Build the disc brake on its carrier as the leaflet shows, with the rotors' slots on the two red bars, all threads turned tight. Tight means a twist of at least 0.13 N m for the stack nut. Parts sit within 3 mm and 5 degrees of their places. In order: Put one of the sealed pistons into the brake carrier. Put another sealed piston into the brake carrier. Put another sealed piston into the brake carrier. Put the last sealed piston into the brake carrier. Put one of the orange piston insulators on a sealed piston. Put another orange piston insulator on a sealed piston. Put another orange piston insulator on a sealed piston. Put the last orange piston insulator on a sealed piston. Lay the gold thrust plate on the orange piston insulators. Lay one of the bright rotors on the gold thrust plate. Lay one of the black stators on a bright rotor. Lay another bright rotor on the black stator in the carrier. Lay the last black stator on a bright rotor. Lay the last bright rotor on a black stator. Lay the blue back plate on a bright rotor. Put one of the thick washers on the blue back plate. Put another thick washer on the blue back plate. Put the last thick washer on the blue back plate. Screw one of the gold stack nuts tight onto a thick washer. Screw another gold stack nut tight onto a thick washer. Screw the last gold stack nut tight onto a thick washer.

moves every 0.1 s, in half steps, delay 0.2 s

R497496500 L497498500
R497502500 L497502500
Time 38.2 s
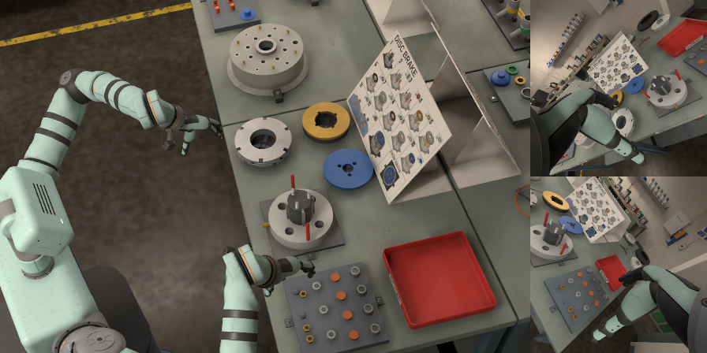C553 R487832432500600500587500549080t513490603i518589604m503590605e454817353 L436828528500600500413500451081t513510603i518411604m503410605e358805560

R499516502e498506499 L500516500e497504500
R500532500e500516497 L500532500e497512500
R500546500499500502500e503532497 L499544502e499526504
R502548501e503532497 L500548503499500502500e500530506
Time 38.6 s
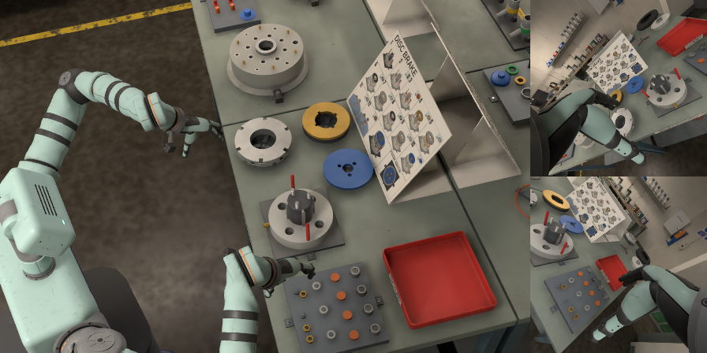C553 R487836432500600500587500549080t513490603i518589604m503590605e453817352 L436831527500600500413500451081t513510603i518411604m503410605e357805560

R500544500e503534497 L499546502e503532505
R496538499e504536498 L497538500e503534505
R496536499e506538500 L496536499e505534507
R497528500e506534502 L496530499e506530505
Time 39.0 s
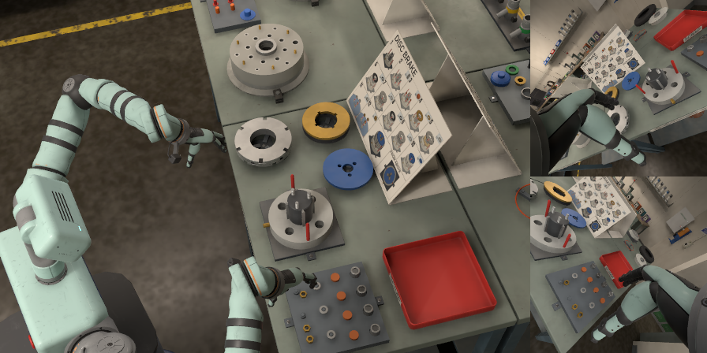C553 R488847432499600499587501549080t513490603i518589604m503590605e454824351 L436842528499600499413499450081t513510603i518411604m503410605e357811561

R497526500e506532502 L497526500e505528504
R496536499e506538500 L496536499e506536505
R496534499e506542500 L496534499e506538505
R496520499501500498500e506538502 L496520499501500498500e505530504
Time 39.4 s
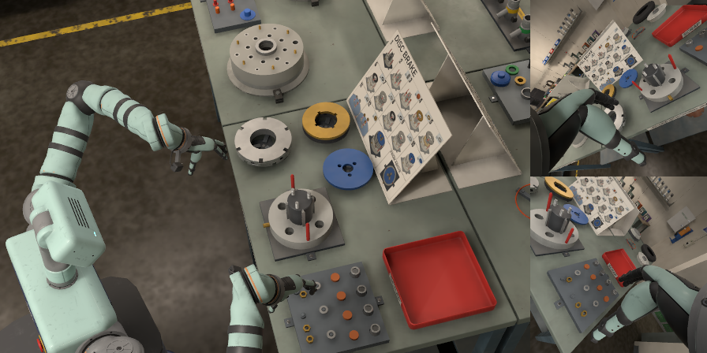C553 R487855432499600499587501549080t513490603i518589604m503590605e454831351 L436850528499600499413499450081t513510603i518411604m503410605e358818562

R494504498e504520501 L494504498e500512500
R493494496 L493494496
hold
hold
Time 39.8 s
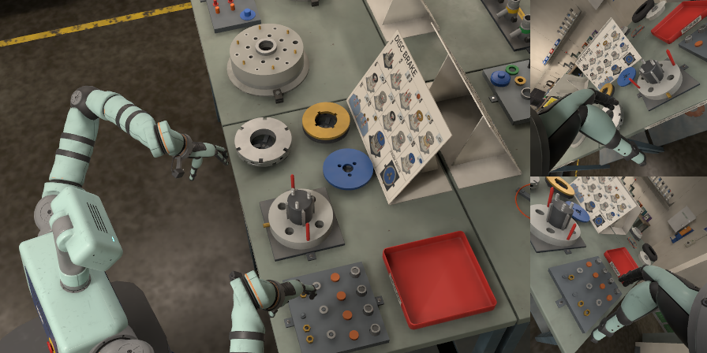C553 R487859432500600500587500549080t513490603i518589604m503590605e455839350 L436854528500600500413500450081t513510603i518411604m503410605e358824563

hold
hold
B504504497
B511511490
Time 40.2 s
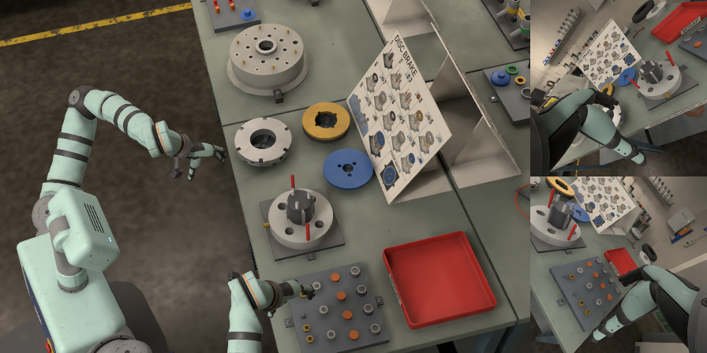C553 R487858432500600500587500549080t513490603i518589604m503590605e455838350 L435854527500600500413500451081t513510603i518411604m503410605e358823563

B519520482
B527528475
B534535468
B539540464
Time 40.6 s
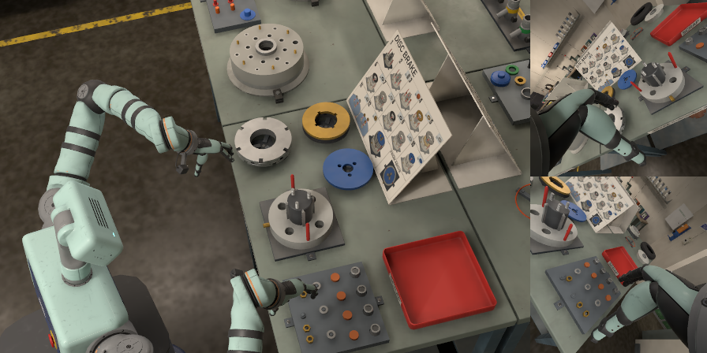C553 R488859434500600500589500546080t513490603i518589604m503590605e454838354 L441853531500600501411500454081t513510603i518411604m503410605e363823569

B543544461
B544545460
B543544460
B541541462
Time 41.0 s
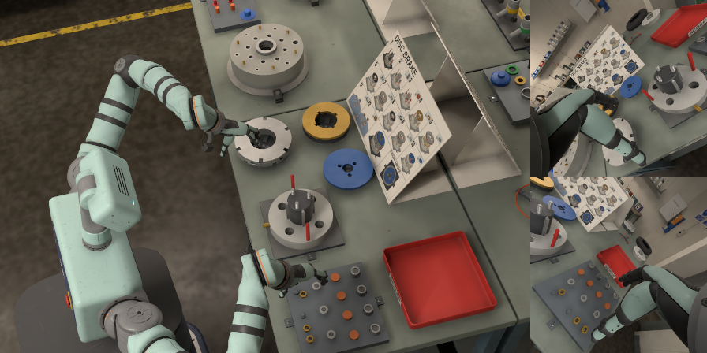C553 R495859444500600500593500535080t513490603i518589604m503590605e451838366 L459854546500600500407500464081t513510603i518411604m503410605e384823590

B536537467
B530531473
B522523479
B513514487
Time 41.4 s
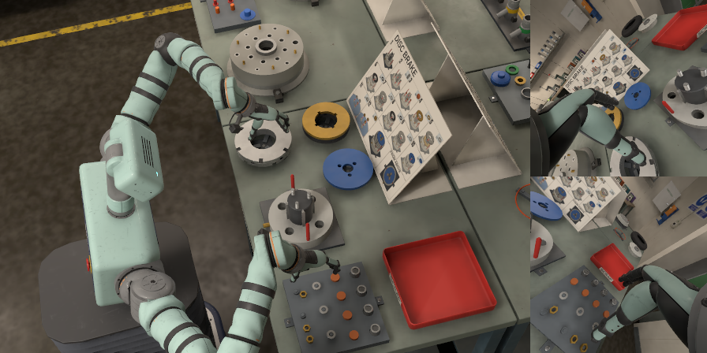C553 R502859452500600500597501525080t513490603i518589604m503590605e449838379 L477854557499600500403499475081t513510603i518411604m503410605e408823609

hold
hold
hold
hold
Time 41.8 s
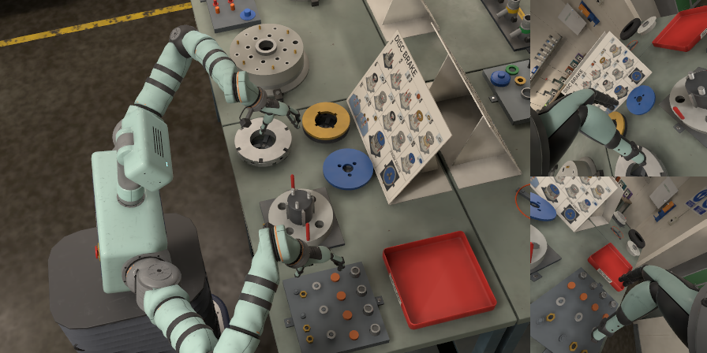C553 R504859453500600500598500522080t513490603i518589604m503590605e449838384 L482854559500600500402500478081t513510603i518411604m503410605e418823615

hold
hold
hold
hold
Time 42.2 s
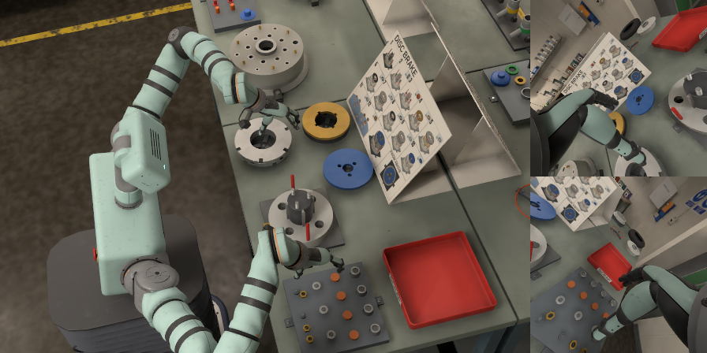C553 R504859453500600500598500522080t513490603i518589604m503590605e449838384 L482854559499600500402500478081t513510603i518411604m503410605e418823615

hold
hold
hold
hold
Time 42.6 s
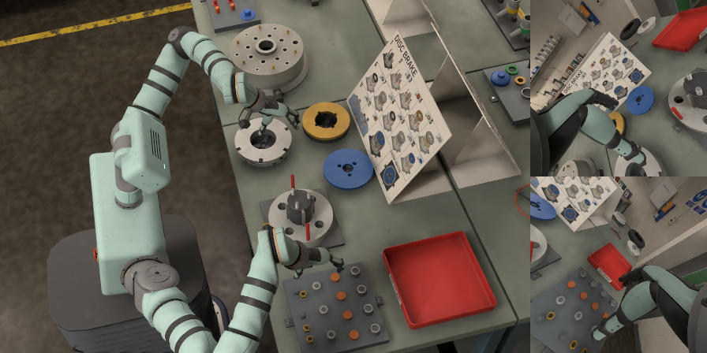C553 R503859453500600500598500522080t513490603i518589604m503590605e449838384 L482854559500600500402500478081t513510603i518411604m503410605e418823615

hold
hold
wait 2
L500496500
L507494498501504496500
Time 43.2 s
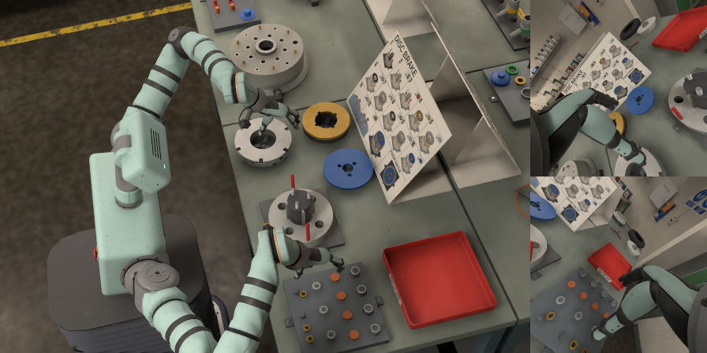C553 R504859453500600500598500522080t513490603i518589604m503590605e449838384 L482854559500600500402500478081t513510603i518411604m503410605e418823615

L517492496501508490500e503502500
L525488495499514486500e500500500
L535480493501518480500e501500498
L546476493505522476500e504500498
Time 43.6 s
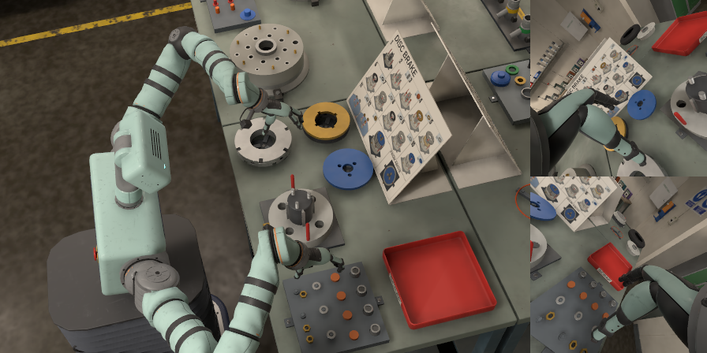C553 R504859453500600500598500522080t513490603i518589604m503590605e449838384 L486853558504600500402504482081t513510603i518411604m503410605e419823615

L555468492509528468500e504502498
L560460492513534461500e500500500
L565452490520538456500e504502498
L566442488529544448500e507504498
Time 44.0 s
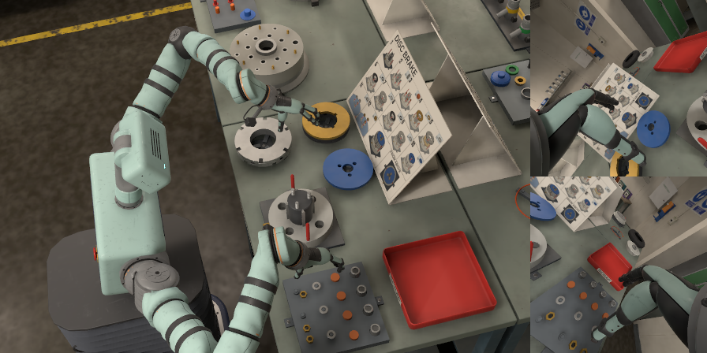C553 R504859453500600500598500522080t513490603i518589604m503590605e449838384 L498847556525597503403525502081t513510603i518411604m503410605e419822615

L561436487540548442500e504502498
L556430485551550436500e503498497
L548428478560554431500e505500497
L535432472571556427500e505500497
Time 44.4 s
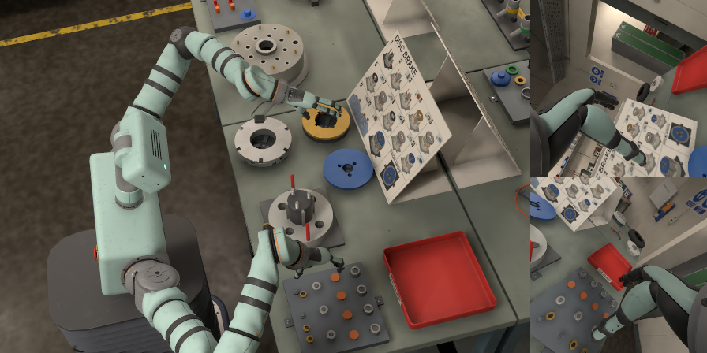C553 R504859453500600500598500522080t513490603i518589604m503590605e449838384 L513834554562578511426553542081t513510603i518411604m503410605e419822614

L520440467583556423500e507500495
L505454464591556423500
L492474461597556422500
L481496457601558424500
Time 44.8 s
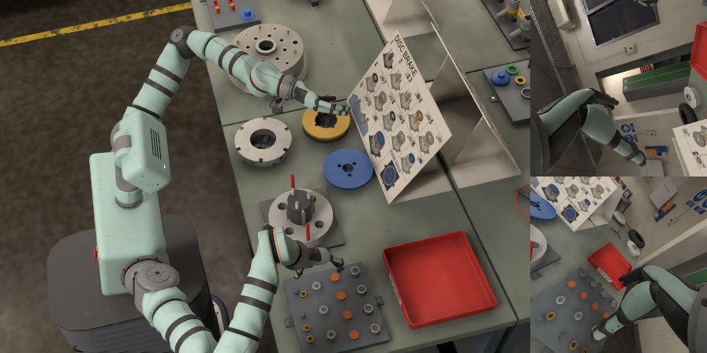C553 R504859453500600500598500522080t513490603i518589604m503590605e449838384 L521819547596526507483538591081t513510603i518411604m503410605e420821613

L471516457603560428500
L466534463602564432500
L463548473598566439500e518488479
L463560491596566448500e517482475
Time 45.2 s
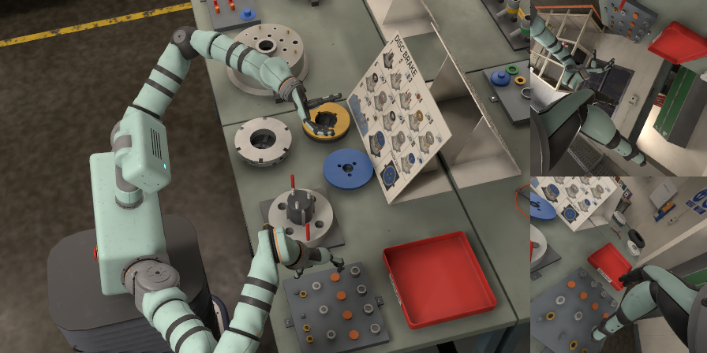C553 R504859453500600500598500522080t513490603i518589604m503590605e449838384 L517818536591480463527460588081t513510603i518411604m503410605e421820612

L461566511592564458500e518482473
L462570531586562469500e514484475
L465564546578560480500
L466554560572554491500
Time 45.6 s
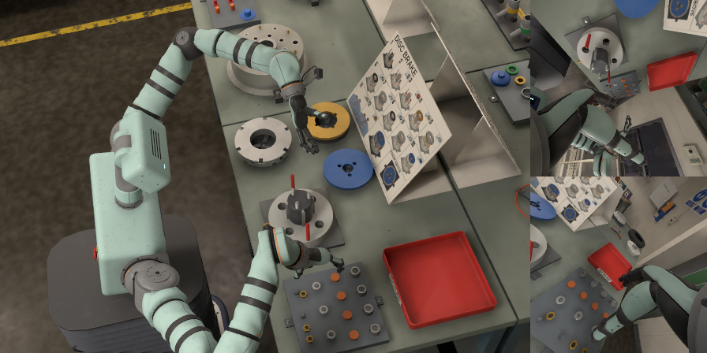C553 R504859453500600500598500522080t513490603i518589604m503590605e449838384 L508833535553496415529407523081t513510603i518411604m503410605e423817608

L465542565564548500500
L466528566554540505500e514488478
L468516565547534509500e514494481
L470508559539528513500e513492479
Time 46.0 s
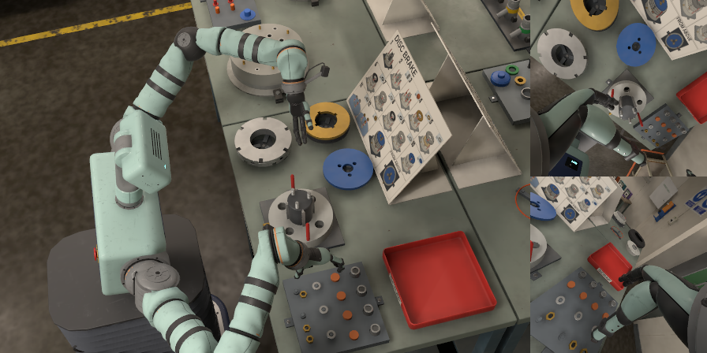C553 R504859453500600500598500522080t513490603i518589604m503590605e449838384 L500846548518539410520409465081t513510603i518411604m503410605e425813603

L474502549531520513500e509492481
L476496540525516514500e509492481
L480492533519512511500e509494484
L483490522513508509500e508496488
